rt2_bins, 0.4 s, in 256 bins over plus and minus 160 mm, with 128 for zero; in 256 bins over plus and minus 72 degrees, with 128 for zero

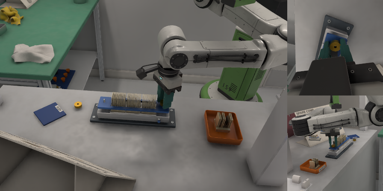R 652 196 82, 0 0 -100, 7 100 0, 27. Base. Camera 1036 653 608, -42 -64 -65, -85 52 4

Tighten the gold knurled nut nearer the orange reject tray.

0 128 128 132 128 128 128 142 128 128 128
